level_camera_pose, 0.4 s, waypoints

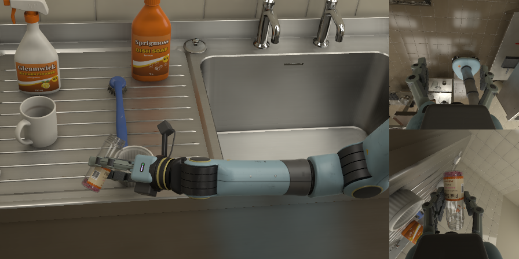R -128 961 944, -87 30 39, -46 -76 -45, 40. L -44 868 225, 0 100 0, -14 0 99, 104. Camera 1959, 5 67 74, 100 -7 0
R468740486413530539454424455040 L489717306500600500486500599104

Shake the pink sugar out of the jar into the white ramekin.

R468742488412527539463409481034
